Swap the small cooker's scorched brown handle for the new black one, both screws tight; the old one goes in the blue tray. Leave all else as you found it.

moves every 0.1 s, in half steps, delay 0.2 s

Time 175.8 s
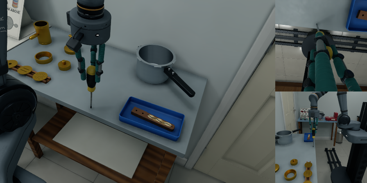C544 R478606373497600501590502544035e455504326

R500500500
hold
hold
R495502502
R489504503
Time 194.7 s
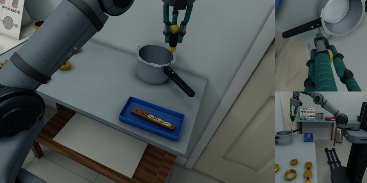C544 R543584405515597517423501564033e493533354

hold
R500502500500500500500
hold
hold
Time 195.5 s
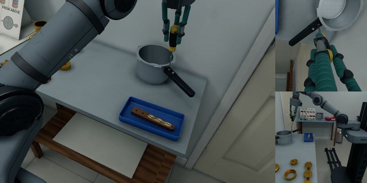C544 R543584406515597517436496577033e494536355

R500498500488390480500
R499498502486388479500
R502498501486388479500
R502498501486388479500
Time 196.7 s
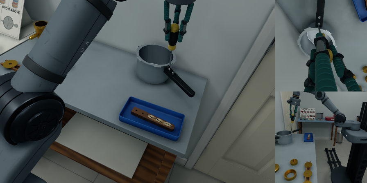C544 R543583406513597519493520402032e495524349

R500500500488388480500
R498500499486388479500
R499498497486388479500
R501498498485390481500
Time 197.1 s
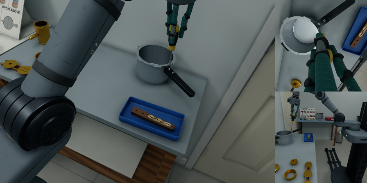C544 R543583406512598518571504430032e498523348

R501500498485388481500
R500502500486388479500
R500500500486388479500
R500498500484388478500
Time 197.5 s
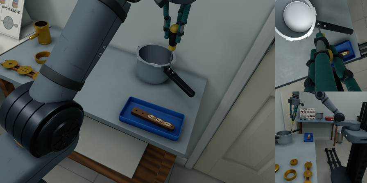C544 R543582405512598517599487506032e500524347

R500500500484388478500
R500502500484388478500
R501500498485388481500
R500500500487396482500
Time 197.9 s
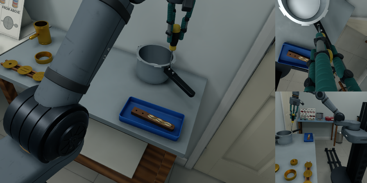C544 R543583406514598516559479578032e501524346

R500506500492434489500
R498510499497484496500
R499508497505544507500
R498504499512588515500
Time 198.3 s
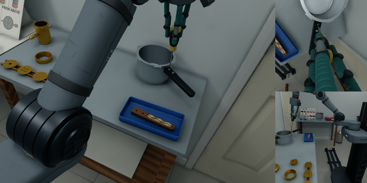C544 R543583405513598516502483599032e502524345

R498504499514608521500
R500504500513612522500
R500504500513612522500
R500504500514612521500
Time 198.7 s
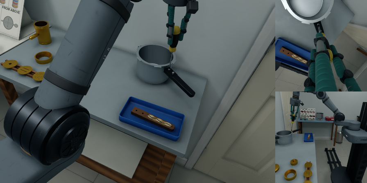C544 R543584405514598517562478576032e501523345

R500504500514612521500
R500504500514612521500
R500504500513614522500
R500504500513614522500
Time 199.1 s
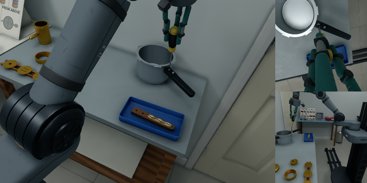C544 R543584405513598518599487502032e500523346

R500504500514612521500
R500502500514612521500e482502509
R500502500514612521500
R499502502514612521500
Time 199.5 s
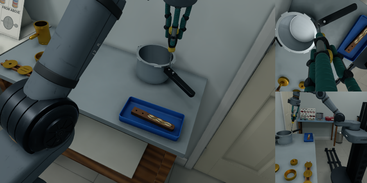C544 R543584405512597519568506427032e498522346

R500502500514612521500
R500502500514612521500
R500502500514612521500
R500504500514612521500
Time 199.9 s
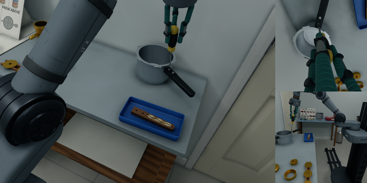C544 R543584405513597520490521403032e495523348

R500504500513612522500
R500502500513612522500
R498502499513612522500
R497504501514612521500
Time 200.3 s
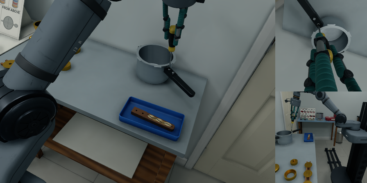C544 R543584405514597520419523447032e493525349

R497504501514612521500
R499502502513612522500e503528515
R500502500513612522500
R500502500514604521500
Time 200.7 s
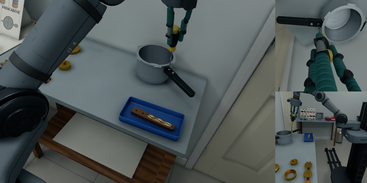C544 R543584405516597518404510528032e491528351

R500502500509566514500
hold
R499502502
R500502500500500500500
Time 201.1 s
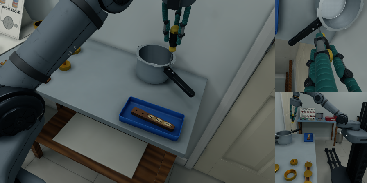C544 R543584405515597517437496578032e493532354

hold
hold
R501496503
R501488503498492499500
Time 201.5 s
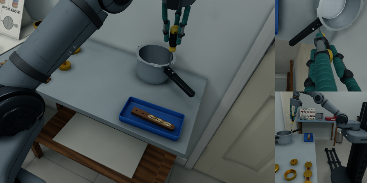C544 R543584405515597517437496578032e492532354

R502488501495452493500
R503494499490410484500
R500498500488392480500
R499498502486388479500
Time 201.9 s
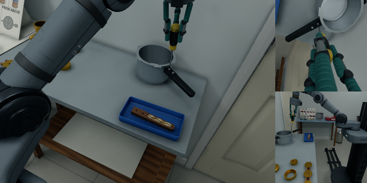C544 R543583406514597517420501561032e494531354

R500498500484388478500
R501498498486390479500
R500498500486388479500
R500498500486388479500
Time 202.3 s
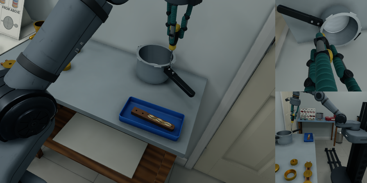C544 R543583406515597518403518481032e494527351

R500500500485388481500
R500500500485388481500
R500500500486388479500
R500500500488388480500
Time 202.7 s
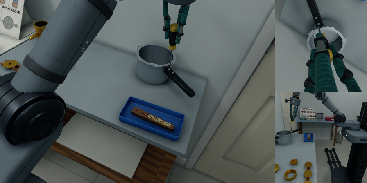C544 R543583406514597519444523421032e495524349

R498498499485388481500
R500500500485388481500
R500500500486388479500
R500500500486388479500
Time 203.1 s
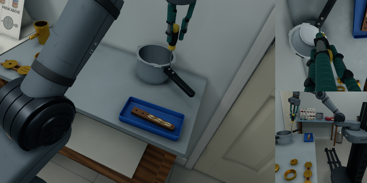C544 R543582406512597518535513407032e498523347

R498498499486388479500
R500500500485388481500
R501500498483388480500
R501500498484388478500
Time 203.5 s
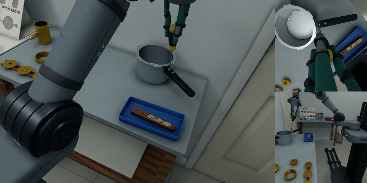C544 R543582406512598518593495464032e500523346

R500500500486388479500
R500500500486386479500
R500500500486388479500
R500500500486388479500
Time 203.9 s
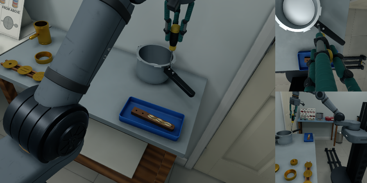C544 R543583406513598517587481546032e502524346

R498500499483388480500
R501500498485396481500
R500506500491436486500
R498510499497484496500
